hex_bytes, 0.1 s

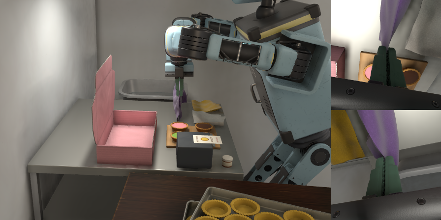R 76 459 1641, 4 100 2, -100 4 3, 2. L 71 459 1439, 5 100 -3, 100 -5 -3, 2. Base. Camera 580, 1 35 94, 100 -3 0

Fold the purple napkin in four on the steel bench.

80284783781D8067FFFFF8007BA8357D680B800FFF800800800
